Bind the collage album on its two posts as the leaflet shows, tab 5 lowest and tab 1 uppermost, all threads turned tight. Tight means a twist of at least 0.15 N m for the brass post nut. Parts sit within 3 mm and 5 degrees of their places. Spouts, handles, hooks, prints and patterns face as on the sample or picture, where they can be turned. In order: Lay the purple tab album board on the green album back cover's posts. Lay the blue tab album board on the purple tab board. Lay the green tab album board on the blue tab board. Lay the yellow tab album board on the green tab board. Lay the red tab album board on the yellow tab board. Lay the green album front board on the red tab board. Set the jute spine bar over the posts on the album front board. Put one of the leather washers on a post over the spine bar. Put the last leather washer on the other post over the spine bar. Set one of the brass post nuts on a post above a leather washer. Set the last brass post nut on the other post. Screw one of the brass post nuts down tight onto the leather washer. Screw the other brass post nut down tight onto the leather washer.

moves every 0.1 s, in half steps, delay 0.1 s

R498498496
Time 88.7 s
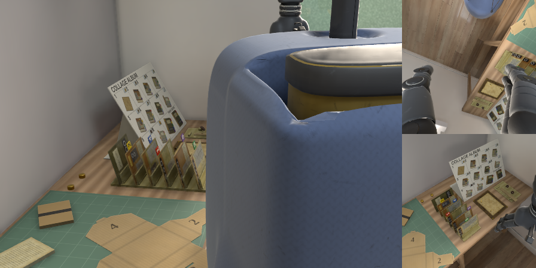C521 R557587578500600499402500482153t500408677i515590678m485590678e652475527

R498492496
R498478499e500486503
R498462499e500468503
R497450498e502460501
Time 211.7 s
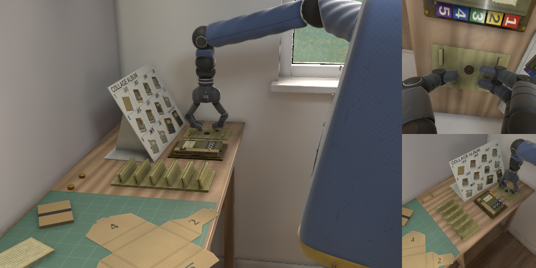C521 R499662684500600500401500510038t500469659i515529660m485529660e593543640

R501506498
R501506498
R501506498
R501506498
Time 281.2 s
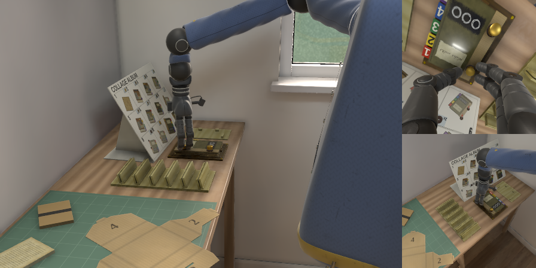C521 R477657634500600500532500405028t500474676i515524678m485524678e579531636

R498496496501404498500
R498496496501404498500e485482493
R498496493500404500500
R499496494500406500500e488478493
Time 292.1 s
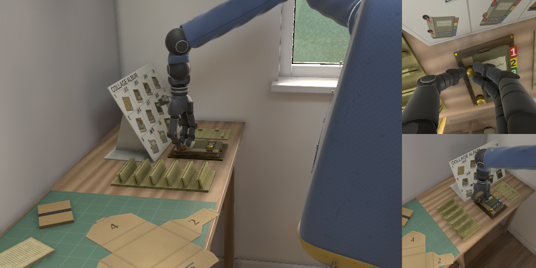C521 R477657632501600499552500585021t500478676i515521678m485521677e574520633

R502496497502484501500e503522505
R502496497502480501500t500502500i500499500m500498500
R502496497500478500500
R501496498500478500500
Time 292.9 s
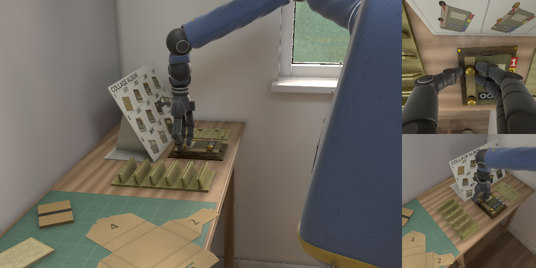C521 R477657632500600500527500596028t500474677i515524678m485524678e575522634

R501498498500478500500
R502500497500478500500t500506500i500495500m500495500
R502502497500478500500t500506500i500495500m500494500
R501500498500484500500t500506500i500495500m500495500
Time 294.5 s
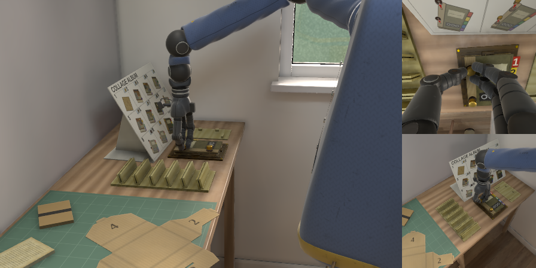C521 R477658632501600500534500594006t500485676i515515677m485512677e575524634

R501498498502528501500i500477490
R501498498500516500500
hold
hold
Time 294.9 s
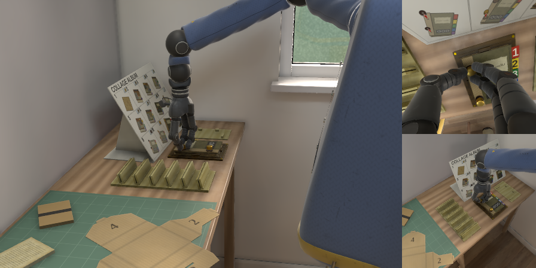C521 R477658632501600500551500586006t500485676i515515677m485513677e576526634

R503496500500502500500
R503496500500514500500e502504501
R501496498500528500500
R501498498500534500500
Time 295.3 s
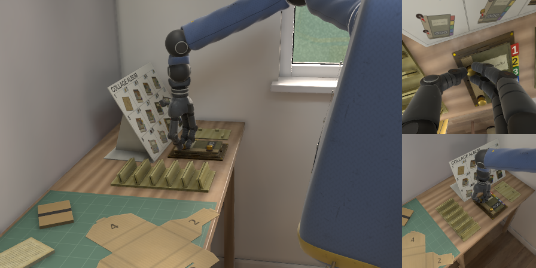C521 R477658632501600500557500582006t500485676i515514677m485513677e575525634

R500498500500534503500
R502496501500522503500
R503496500500508500500
hold
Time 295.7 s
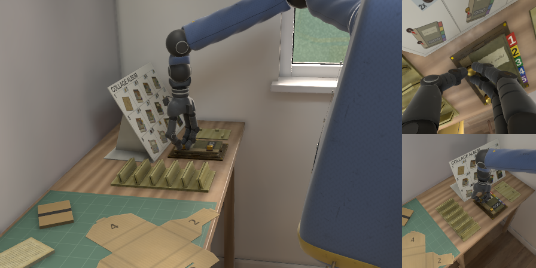C521 R477658632500600500572500569006t500486676i515515678m485512677e577527635

hold
R500498500500512500500
R502498501500524500500
R502498501500528500500e497506500
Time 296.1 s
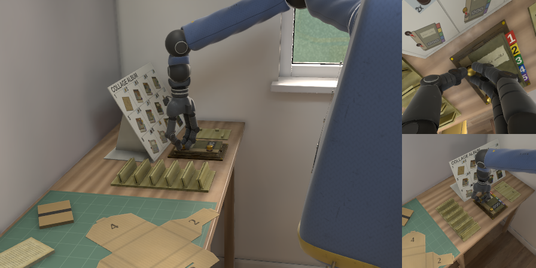C521 R477658632501600500576500565006t500486676i515515678m485512677e576528635

R502498501502528501500
R502498501502528501500
R502498501500526500500
R503498500500516500500
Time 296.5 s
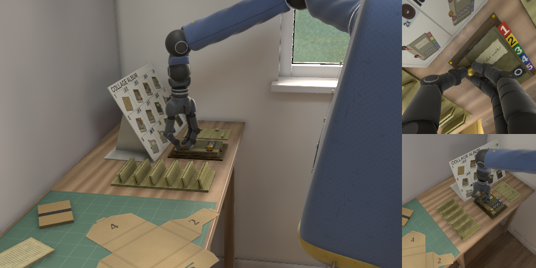C521 R477658632500600500588500548006t500486676i515515678m485512677e577528635

hold
hold
R503498500500516500500
R502498501500530500500
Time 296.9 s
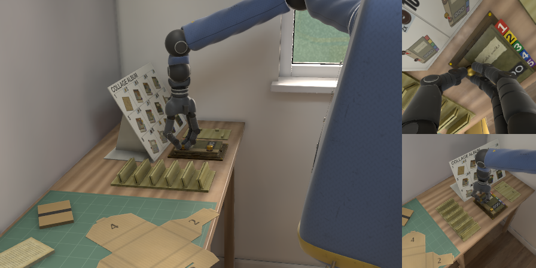C521 R477658632500600500591500543006t500486676i515515678m485513677e577529635

R502498501500536500500
R503498500502534501500
R503498500502522501500
hold
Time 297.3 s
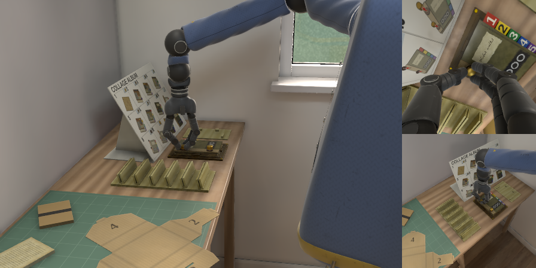C521 R477658632500600500598500520006t500486676i515515678m485513677e577531636

hold
R501498498500512500500
R503498500500524500500
R501498498502528501500
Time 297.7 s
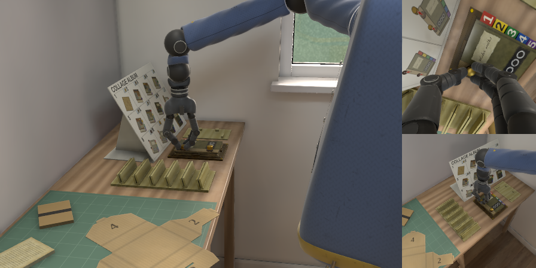C521 R477658633501600500599499513006t500486676i515514678m485514678e577531636

R501498498502526501500
R502498497499516502500t500528485i500478489m500476489e500502500
R502498497
R502498497500502500500
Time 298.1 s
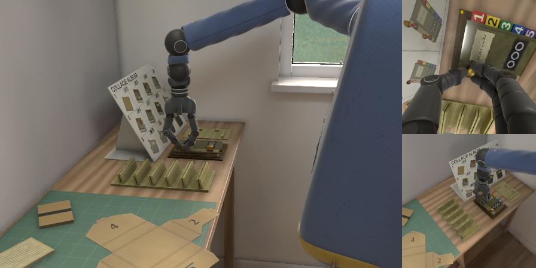C521 R477658633500600499600500498006t500486676i515513677m485515678e578532636

hold
Rt500522489i500483492m500481492
R502498497502502501500t500508497i500494498m500493498
R502498497502504501500t500499500i500501500m500501500
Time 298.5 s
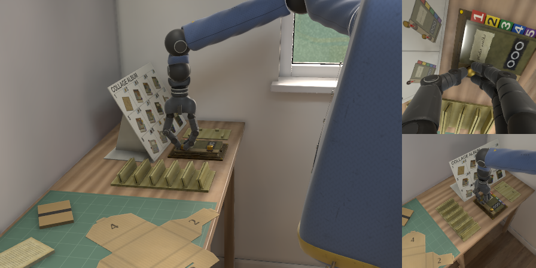C521 R477658633500600499600500497006t500486676i515514677m485515678e577532636

R502498497500506500500t500498500i500502500m500502500
R501498498501502498500t500497500i500503500m500503500
R500498497501488498500t500497500i500504500m500504500
R501496496500470500500t500492500i500509500m500509500
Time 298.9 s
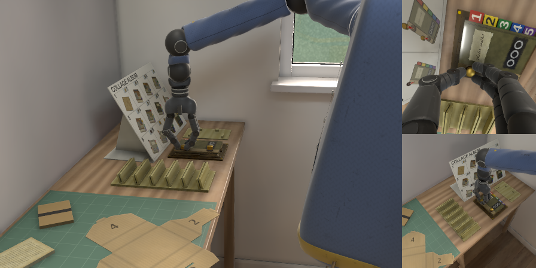C521 R477658633501600500600499496013t500482676i515516678m485517678e578532636

R501494496500444500500t500492500i500509500m500508500
R501492496500422500500t500495500i500505500m500505500
R501494496500414500500m500501500
R501496496500412500500t500504500i500496500m500495500e489478494
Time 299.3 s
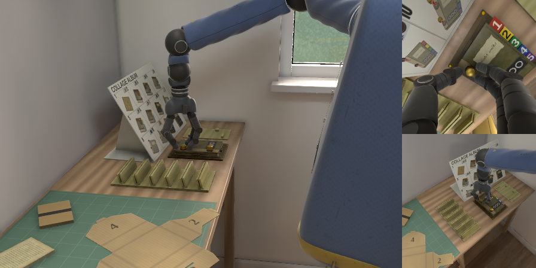C521 R477658633501600500591500542028t500475676i515524678m485525678e577530636

R501496496500412500500
R502496494500412500500t500504500i500496500m500495500
R504500495500412500500t500504500i500496500m500495500
R504498498500418500500t500504500i500496500m500495500
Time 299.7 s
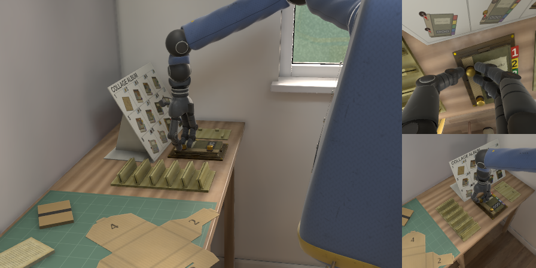C521 R477658632501600500544500590019t500479676i515521678m485520678e576525634

R501496498500450500500t500504500i500496500m500495500
R502496497500484500500t500504500i500495500m500495500
Rt500499500m500499500
Ri500495500
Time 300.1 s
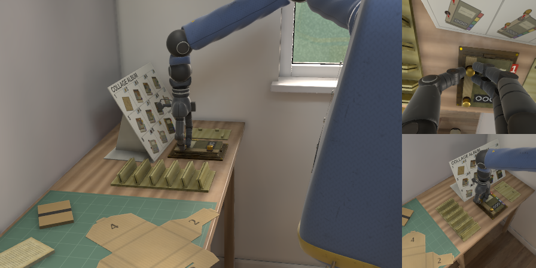C521 R478658632500600500514500599012t500482677i515516678m485516679e575522634

R500498497500502500500t500511495i500493497m500490496
R500498497500514500500t500523490i500486494m500482493e493506499
R500496497500526500500t500524490m500483493
R500496497500532500500t500521490i500487494m500483493
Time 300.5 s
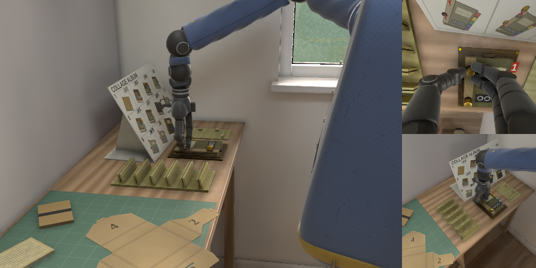C521 R477658632500600500522500598007t500484676i515513677m485514678e575523634

R501496498500532500500t500520491
R501498498500532500500t500521490i500486493m500481492
R501498498502532501500t500524488i500483492m500479490
R501496498502532501500t500527486i500482491m500477489
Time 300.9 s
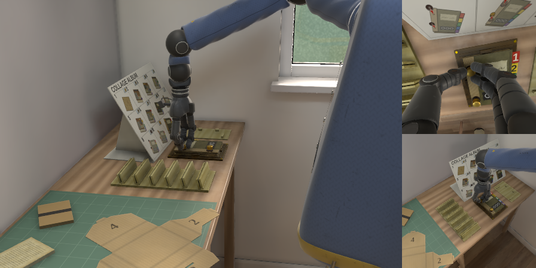C521 R477658632500600499544500590006t500485675i515512677m485514678e576525634

R501498498500530500500t500528485i500481491m500475488
R501498498500520500500
hold
hold
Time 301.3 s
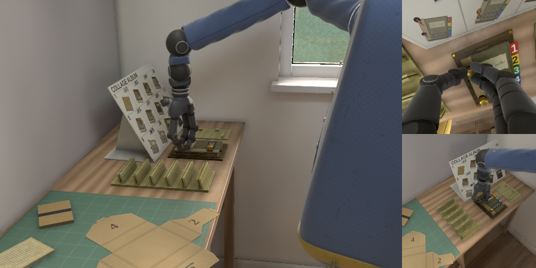C521 R477658632500600499559500580005t500485675i515512677m485514678e576526635

R501498498501514498500
R501498498501528498500e493506499
R501498498500534500500
R501498498500534500500
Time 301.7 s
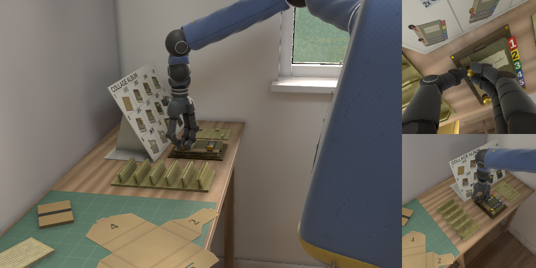C521 R477658632500600500570500572005t500486675i515511676m485515678e576527635

R501500498500520500500t500526486i500484493m500474487
R502508497500506500500t500518491i500487494m500479490
hold
hold
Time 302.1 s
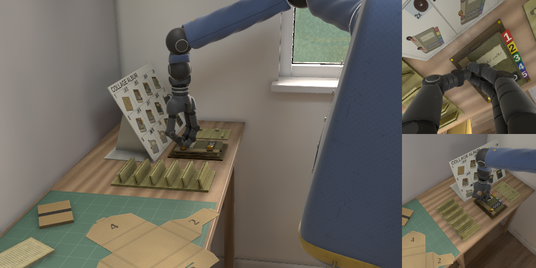C521 R477657632500600500578500562000t500494672i515506675m485512677e577527635

R500498497
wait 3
R501496496500500500500
hold
R500496497t500518489i500486492m500478489
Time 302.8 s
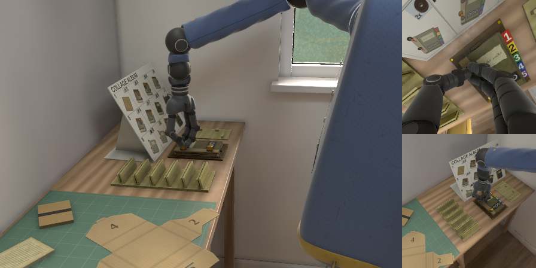C521 R477657632500600499579500562000t500494672i515506675m485512677e577527635

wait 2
R501504498502502501500t500515491i500489494m500481491
R502508497t500502498i500500499m500493496
R502510497501504498500t500486503i500513502m500507500
Rt500481505i500518503m500512501
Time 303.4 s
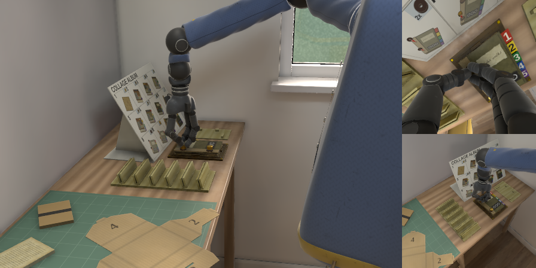C521 R477657632500600500579500561000t500494672i515506675m485512677e577527635

R501508496500496500500t500478506i500521504m500514502
R502504497501486498500t500483504i500518504m500513502
R502494497501474498500t500495501i500506501m500505501
R501492496504464498500t500501500i500499500m500501501
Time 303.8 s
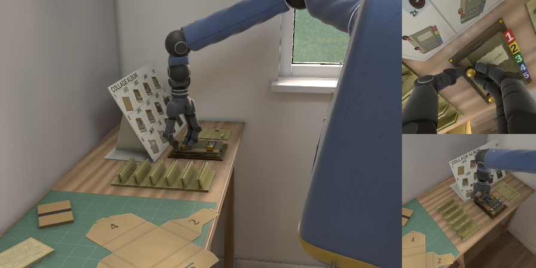C521 R477658632501600500577499564029t500473677i515525678m485524678e576528635

R501494496504460498500m500498500
R501496496504458498500t500505500i500496500m500496500
R502500497504458498500t500506500i500495500m500494500
R502500497504460498500t500506500i500495500e487488494
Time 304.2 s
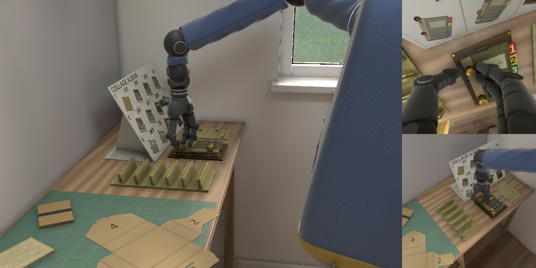C521 R477658632502600503555497584028t500474677i515525678m485525678e574525634

R501498496504460498500t500506500i500495500m500494500
R500496497504462498500t500506500i500495500m500494500
R502498497503476500500t500506500i500495500m500494500
Rt500501500i500495500m500494500
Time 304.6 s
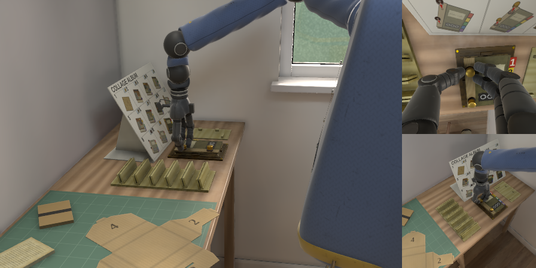C521 R477658632502600506526493596015t500481677i515519678m485518678e572522633

R501498498500500500500i500495500m500499499
Rt500500499i500495500
R500498497500504500500i500494500
R500496497500516500500t500508497i500496498m500494498
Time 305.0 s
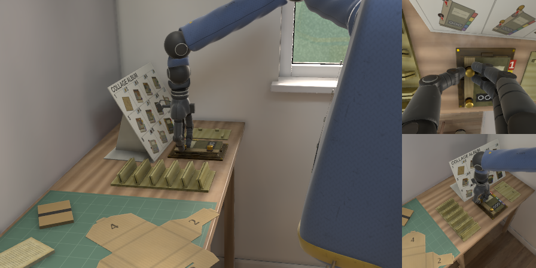C521 R477658632501600507523493597012t500481677i515514678m485517678e573522633

R500496497500530500500t500518493i500489495m500485495
R500498497500536500500t500524489i500485492m500480492
R500496497500538500500
R500496497500538500500
